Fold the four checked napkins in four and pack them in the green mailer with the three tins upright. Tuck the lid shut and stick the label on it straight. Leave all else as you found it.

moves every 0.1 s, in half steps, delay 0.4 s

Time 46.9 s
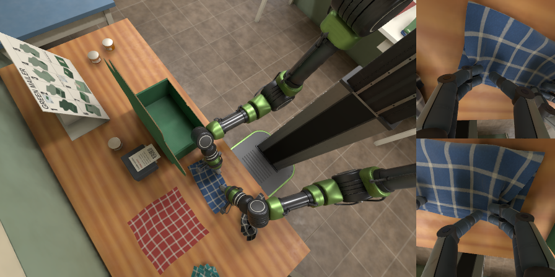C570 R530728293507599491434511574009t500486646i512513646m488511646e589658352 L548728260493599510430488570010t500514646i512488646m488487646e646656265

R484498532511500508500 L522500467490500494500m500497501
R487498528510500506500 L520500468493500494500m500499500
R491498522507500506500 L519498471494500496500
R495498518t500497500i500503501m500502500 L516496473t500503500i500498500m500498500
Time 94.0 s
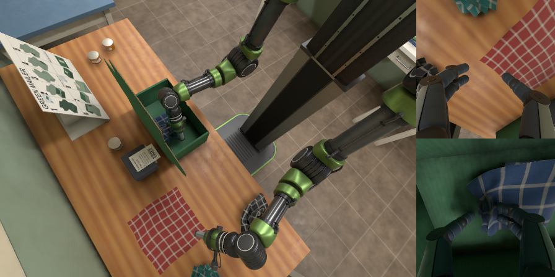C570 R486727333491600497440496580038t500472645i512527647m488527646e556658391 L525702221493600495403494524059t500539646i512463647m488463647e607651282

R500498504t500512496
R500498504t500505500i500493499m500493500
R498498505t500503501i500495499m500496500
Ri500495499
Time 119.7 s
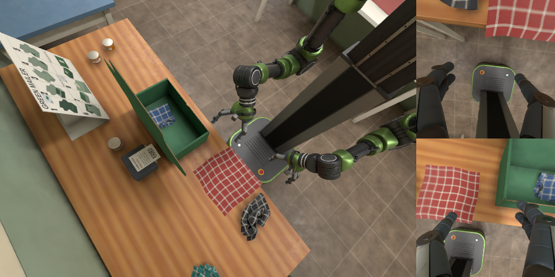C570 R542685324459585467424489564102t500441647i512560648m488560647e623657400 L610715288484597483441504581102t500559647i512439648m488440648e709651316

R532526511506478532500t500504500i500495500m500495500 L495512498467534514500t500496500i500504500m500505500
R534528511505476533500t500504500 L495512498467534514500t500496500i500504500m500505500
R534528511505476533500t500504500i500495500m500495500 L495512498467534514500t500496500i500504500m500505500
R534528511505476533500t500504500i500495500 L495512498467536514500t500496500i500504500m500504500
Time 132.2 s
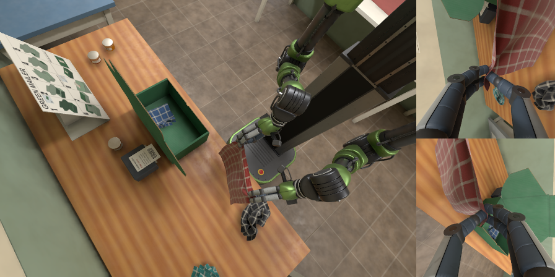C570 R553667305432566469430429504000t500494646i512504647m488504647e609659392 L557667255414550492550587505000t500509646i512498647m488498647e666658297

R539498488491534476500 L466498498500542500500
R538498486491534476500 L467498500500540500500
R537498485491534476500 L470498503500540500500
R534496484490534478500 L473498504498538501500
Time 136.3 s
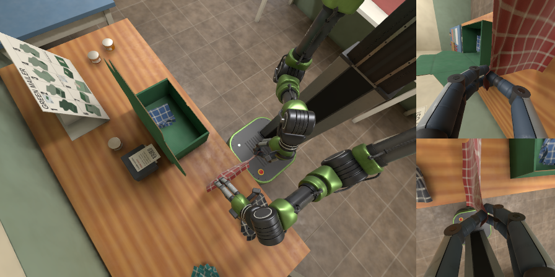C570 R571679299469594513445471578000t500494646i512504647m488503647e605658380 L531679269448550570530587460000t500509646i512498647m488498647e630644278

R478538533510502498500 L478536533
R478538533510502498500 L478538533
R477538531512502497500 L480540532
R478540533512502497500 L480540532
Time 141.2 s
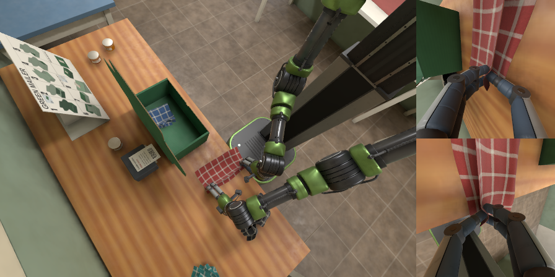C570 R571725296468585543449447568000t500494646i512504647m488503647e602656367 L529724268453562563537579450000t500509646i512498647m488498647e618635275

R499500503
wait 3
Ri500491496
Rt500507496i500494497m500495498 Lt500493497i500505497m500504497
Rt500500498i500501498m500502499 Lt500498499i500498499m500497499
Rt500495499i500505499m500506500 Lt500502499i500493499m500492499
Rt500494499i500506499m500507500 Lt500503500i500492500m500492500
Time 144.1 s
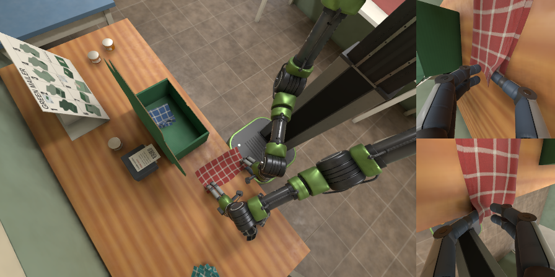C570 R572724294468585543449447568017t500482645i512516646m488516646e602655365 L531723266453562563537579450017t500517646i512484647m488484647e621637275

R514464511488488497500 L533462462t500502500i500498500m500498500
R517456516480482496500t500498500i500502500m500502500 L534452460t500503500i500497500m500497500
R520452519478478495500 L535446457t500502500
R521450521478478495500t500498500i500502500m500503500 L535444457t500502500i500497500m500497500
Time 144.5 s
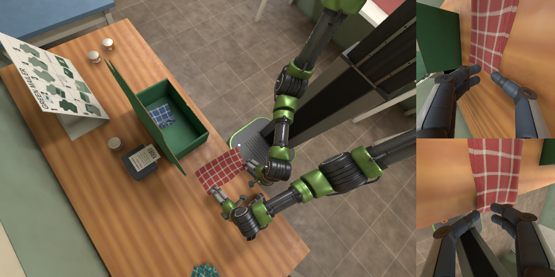C570 R575722291468585542449448568019t500481645i512517646m488518646e603655364 L535721261453562563537579450018t500518646i512483647m488483647e625640274

R518456518480480496500 L531452463
R514464516483484497500 L524460471t500501500i500499500m500499500
R509478509 L516474482
R504490505495494498500
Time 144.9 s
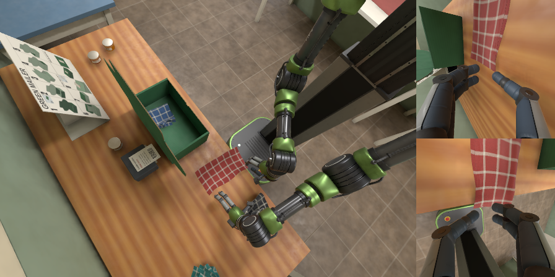C570 R578715292467590529441456567023t500479645i512520646m488519646e605657374 L540713254453562563536579450024t500521646i512480647m488480647e631643273

hold
L501498502
hold
hold
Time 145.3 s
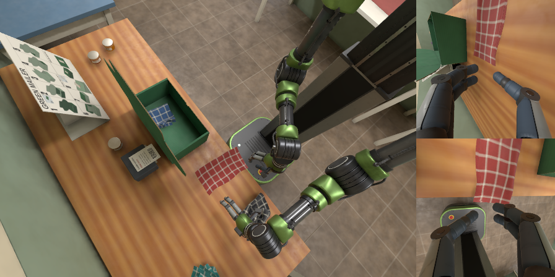C570 R580709294466592518434463566026t500478645i512521646m488521646e606658380 L544707249453562563537579450026t500522646i512479647m488479647e633644272

R502494504 L501494502
R501480502e499482498 L501480502e497480499
R501462502e499464498 L501462502e497462499
R501448502e499448498 L501448502e497448499
R501448502e499446498 L502448504e496444497
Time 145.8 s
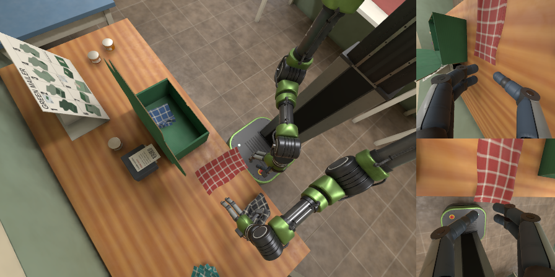C570 R580709294467593517433464565026t500478645i512521646m488521646e606658380 L544707249453562563537579450026t500522646i512479647m488479647e633644272

R502458504e499456498 L502458504e496454497
hold
hold
hold
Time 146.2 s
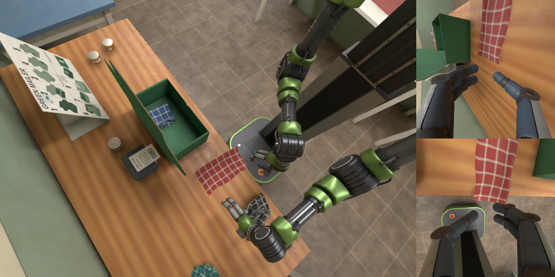C570 R580702294467593517433464565026t500478645i512521646m488521646e606652380 L544700249453562563536579450026t500522646i512479647m488479647e633637272

hold
B502498500
B511493500
L501498502 B523485500
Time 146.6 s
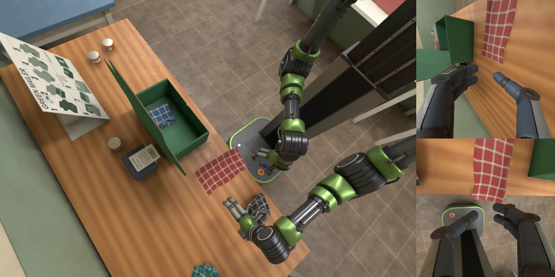C570 R580699294467593518433464565026t500478645i512521646m488521646e606648380 L544697249453562563537579450026t500522646i512479647m488479647e633634272

B532478500
B534477500
B527482500
B514491500
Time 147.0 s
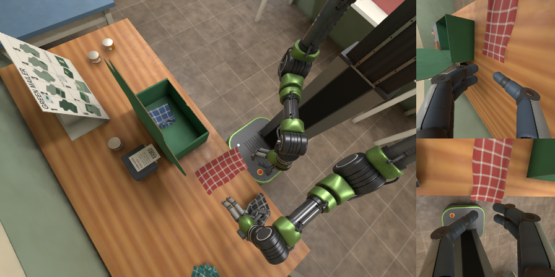C570 R576699294466592517434463565026t500478645i512521646m488521646e601648380 L540696249453561563536579450026t500522646i512479647m488479647e627634272

R516494501
hold
hold
hold
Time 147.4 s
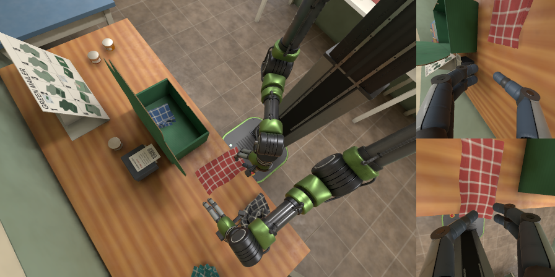C570 R558700293468593518433465565026t500478645i512521646m488521646e587648379 L522698248454562563537578450026t500522646i512479647m488479647e614634271

hold
hold
hold
hold
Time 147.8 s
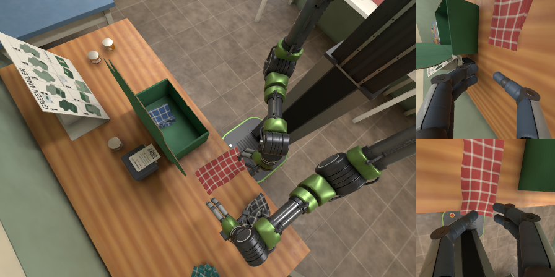C570 R564699294466592517434463565026t500478645i512521646m488521646e588648380 L528696248453561563536579450026t500522646i512479647m488479647e615634271

hold
hold
hold
hold
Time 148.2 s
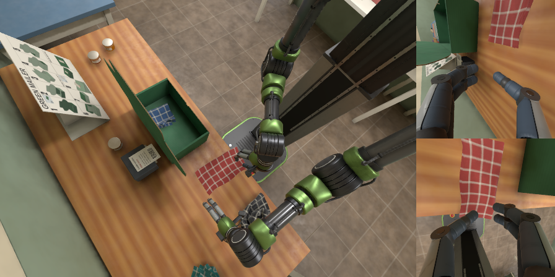C570 R561700293467593518433464565026t500478645i512521646m488521646e588648379 L525697248453562563537579450026t500522646i512479647m488479647e615634271

R503504507499494503500t500499500i500501500 L505500497496498497500
R512508512497486508500m500501500 L516498492494496496500t500501500
R521512521495480513500 L527496487491494495500
R526514523494476516500t500499500i500501500 L531492485488494494500
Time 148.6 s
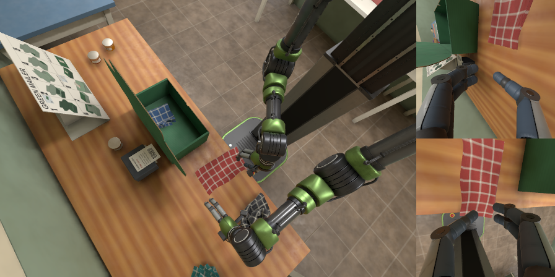C570 R562699293467593517433464565026t500478645i512521646m488521646e588648379 L526697248453562563536579450026t500522646i512479647m488479647e615634271

R528518527495472518500 L533494482486494493500
R528520527496468520500t500499500i500501500m500501500 L534496479486492493500i500499500m500499500
R530522530494466520500 L537496476485492492500
R530524530492466521500t500499500i500501500 L539496475485490492500
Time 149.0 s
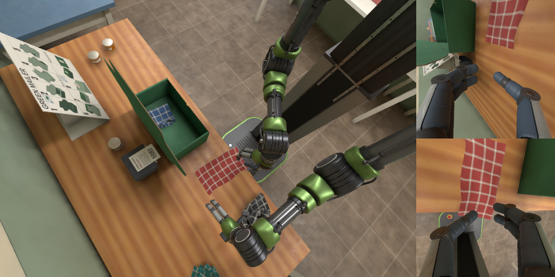C570 R564701296460591512430461559028t500477645i512522646m488522647e589649384 L529697246453566559540576448027t500523646i512479647m488479647e617636273

R531524532493464523500 L541494474482490491500
R531526532493464523500i500501500m500501500 L545494474482490491500t500501500i500499500
R530526530493462523500 L546494471481490489500
R527528529493462523500t500499500i500501500 L546494471481490489500
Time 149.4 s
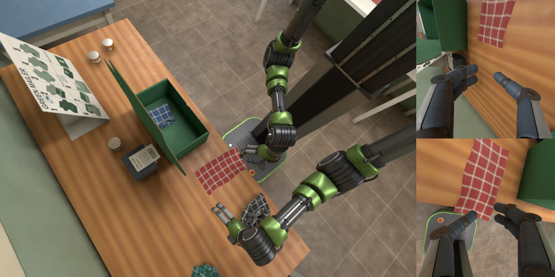C570 R569705300448586501425454547030t500476645i512523646m488523647e590649394 L535696241454572551545569444028t500523646i512478647m488478647e622638275

R524528526493462523500 L545494470480488490500
R521528525493464523500m500501500 L547496469480488490500m500499500
R517526521492466521500 L548496471480490490500
R513526518494466520500 L548496471481490489500
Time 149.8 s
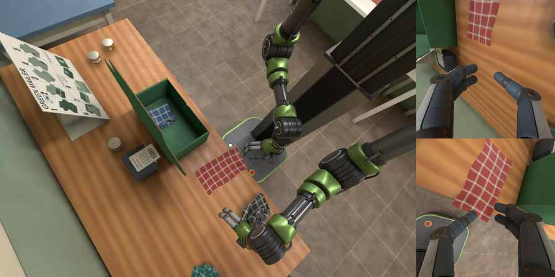C570 R573709304439578486423445533031t500476645i512524647m488524647e589648404 L542696236455580541553560440029t500524646i512477647m488478647e626641277

R509528514498470523500 L546496471481490489500
R504530509502476528500t500499500i500501500 L545494470481488489500t500501500i500499500m500499500
R503532507504480531500 L544496472481490489500
R503532507505480533500 L543496473482490491500
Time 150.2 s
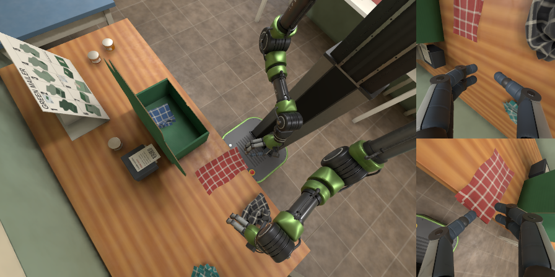C570 R576713307434568470425436519032t500475645i512524647m488524647e587646411 L550696231458586528560550437030t500524646i512477647m488477647e630643280

R503534507506480535500 L541496474482490491500
R502536508506480535500m500501500 L540496477483490492500
R502536508507480534500 L538496478485492492500
R502536508507480534500 L534496479486492493500
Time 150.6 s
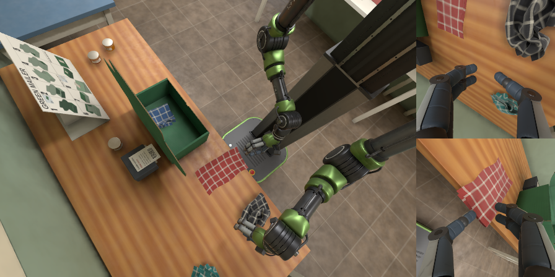C570 R576718308428557462436424509034t500474645i512525647m488525647e584646411 L557695225462591516566539436031t500525646i512476647m488476647e633644282

R501538506506480532500 L531496481488494493500
R501536506506480532500t500499500i500501500m500501500 L527498483488494494500t500501500i500499500m500499500
R501534506506482531500 L522496485490494494500
R499532507505484529500 L519498489491496495500
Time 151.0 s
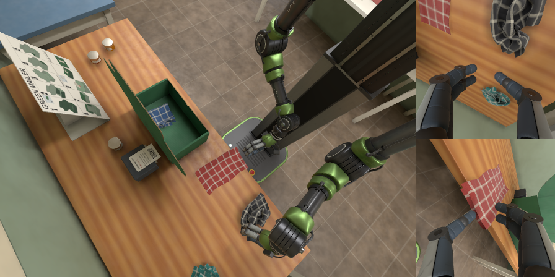C570 R576724309422544455452412499034t500474645i512525647m488525647e583647407 L563695221466594506571530437032t500525646i512476647m488476647e636645284

R501528506503486525500
R501526506504486522500t500499500i500501500
R501522506504490518500 L503498501
R500518504502492514500
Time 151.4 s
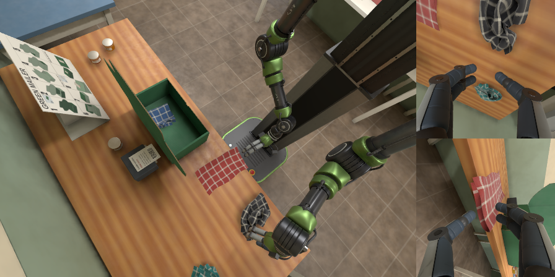C570 R576730310421531447469405492036t500473645i512526647m488526647e584648402 L567694218469595500574524438033t500526646i512476647m488476647e637646285

R499510503502494510500
hold
hold
hold
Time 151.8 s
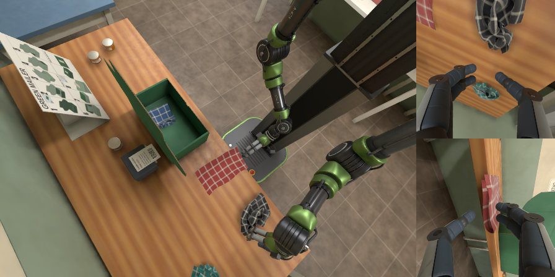C570 R576734311421523443481403488037t500472645i512526647m488526647e585648398 L568694218469595498575523437033t500526646i512476647m488475647e638646285

hold
hold
R503500501 L503500501
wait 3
R496498497t500499500i500501500m500502500
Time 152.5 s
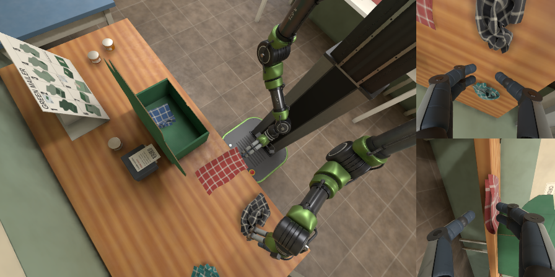C570 R576734311422521442483402487037t500472645i512526647m488526647e585648398 L568695217469595498575523437033t500526646i512476647m488475647e638646285

R488498493t500498500i500503500m500503500
R481498487
R474498483t500497500i500503500m500503500
R475498481
R474498483t500497500i500503500m500503500
R480498485i500502500
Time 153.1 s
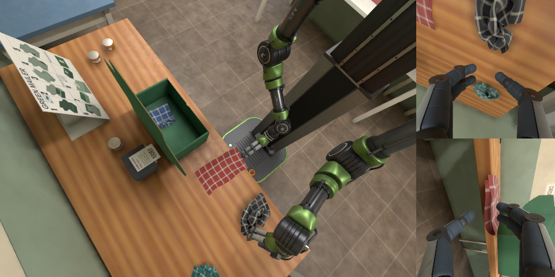C570 R574734309422521442483402487041t500471645i512528647m488528647e586648398 L568695217469595498575523437033t500526646i512476647m488475647e638646285

R485498492t500501500i500499500m500499500
R493496494t500505499i500495499m500495499
R497496499t500503500i500496500m500496500
R500494500t500502500i500498500m500498500
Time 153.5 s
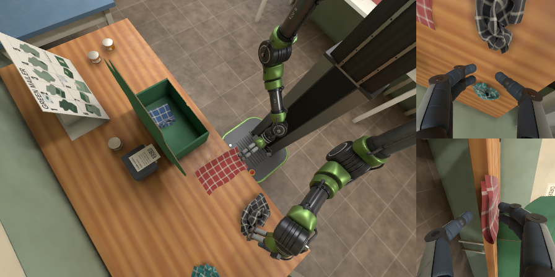C570 R570734306422521442483402487046t500468645i512531647m488531647e587649397 L568695217469595498575523437033t500526646i512476647m488475647e638646285

R501494502t500505499i500496499m500496499
R501492502t500500501i500499500m500499500
R502492504t500503500i500497500m500497500
R502492504
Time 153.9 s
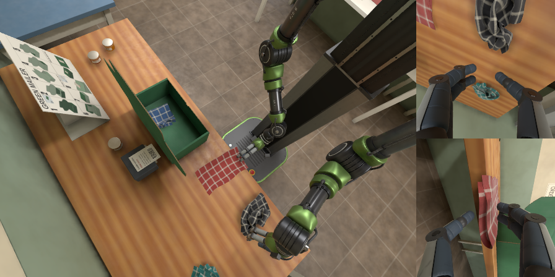C570 R569734305422521442483402487040t500471645i512528647m488528647e587649397 L568695217469595498575523437033t500526646i512476647m488475647e638646285

R503492501t500505500i500496500m500496500
R503494501i500496500m500495500
R503494501t500504500i500496500
R501494502t500505500i500496500m500496500
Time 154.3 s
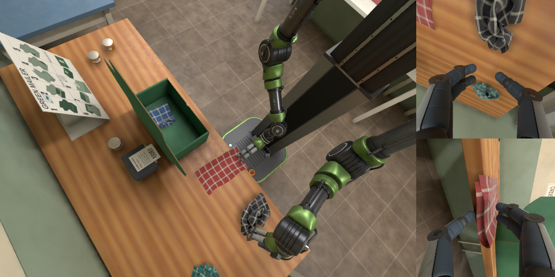C570 R569732306422521442483402487034t500474645i512525646m488525646e587648398 L568695217469595498575523437033t500526646i512476647m488475647e638646285

R501494502t500505500i500496500m500496500
R501494502t500505500i500496500m500496500
Rt500505500i500496500m500496500
R503496501t500505500i500496500m500496500
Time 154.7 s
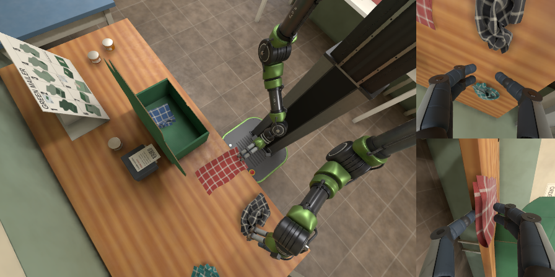C570 R569732306422521441483402487025t500479645i512521646m488520646e586648399 L568695217469595498575523437033t500526646i512476647m488475647e638646285

R501496502t500503500i500496500m500496500
R501496502t500504500i500496500m500495500
R502496504i500496500m500495500
Rt500501500i500499500m500499500
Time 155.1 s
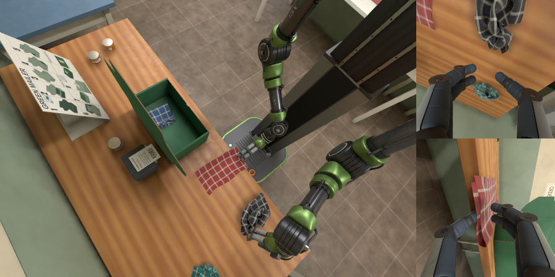C570 R569731306422521442483402487014t500485645i512516646m488516646e586648399 L568695217469595498575523437033t500526646i512476647m488475647e638646285

Rt500504498i500497499m500497499
R501498502t500501500i500499500m500499500
Rt500504499i500497499m500497499
Rt500502501i500497501m500496501
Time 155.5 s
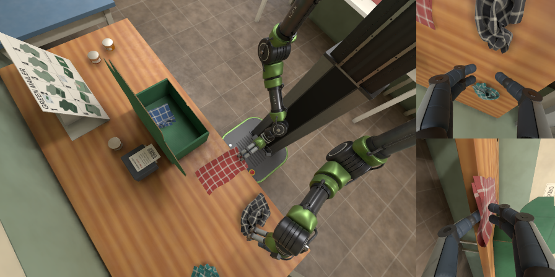C570 R569730306422521441483402487007t500488645i512512646m488511646e586648400 L568695217469595498575523437033t500526646i512476647m488475647e638646285

Rt500503501i500496501
Rt500503501m500496501
Rt500504500i500495500m500495500
Rt500505500i500494500m500494500
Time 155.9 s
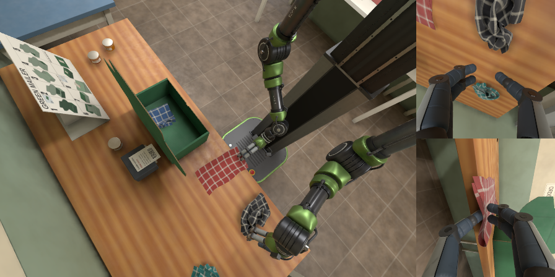C570 R569730306422521441483402487001t500491645i512510646m488509646e586648400 L568695217469595498575523437033t500526646i512476647m488475647e638646285

Rt500506499i500494499m500493499
Rt500502499i500496499m500496499
Rt500507497i500494498m500493497
Rt500510495i500492496m500490495
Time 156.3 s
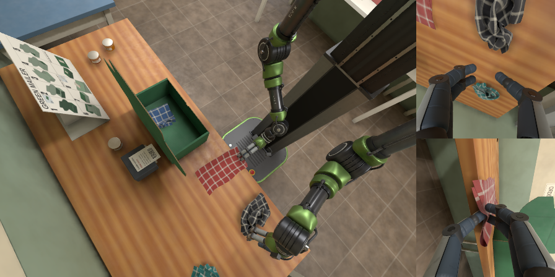C570 R569730306422521441483402487000t500493646i512507647m488506648e586648400 L568695217469595498575523437033t500526646i512476647m488475647e638646285

Rt500513495i500490496m500489495
hold
hold
Rt500512494
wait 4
R501490502499500498500
R503482501501500497500
R504470503503502496500
R504462503503502496500
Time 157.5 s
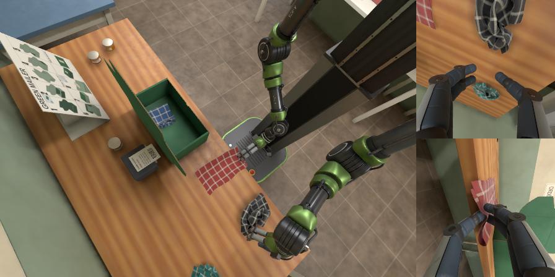C570 R569730306422521442483402487000t500493646i512505648m488505648e586648400 L568695217469595498575523437033t500526646i512476647m488475647e638646285

R500450500502502495500
R494440496502500495500
R486426489504500494500
R480414485504500494500
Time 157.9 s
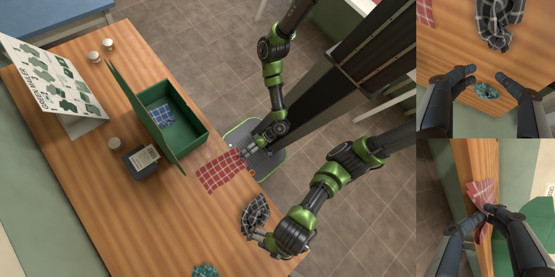C570 R570726306422523442481403486000t500493646i512505648m488505648e585648403 L568695217469595499575523437033t500526646i512476647m488475647e638646285

R473404480504500494500
R469398477506500493500
R467398476506500493500
R467400478506500493500
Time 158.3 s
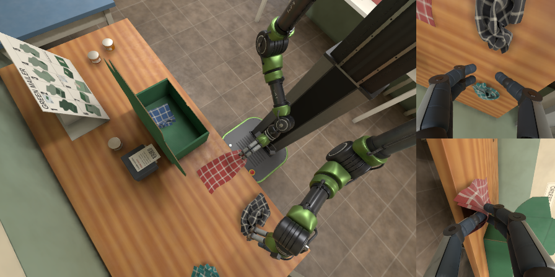C570 R568715305423528443477404484000t500493646i512505648m488505648e584647409 L568695218469595498575523437033t500526646i512476647m488475647e638646285

R466404480506496495500
R465406483506492495500
R461406488506488495500
R457404489506486493500
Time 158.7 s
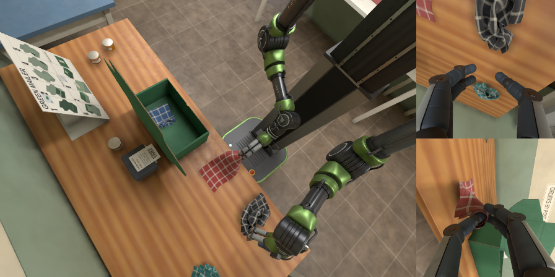C570 R562699301424533444473406481000t500493646i512505648m488505648e586646412 L568695217469595498575523437033t500526646i512476647m488475647e638646285

R453404494506484493500
R453406494507482492500
R454412497507482492500
R457420498506484495500
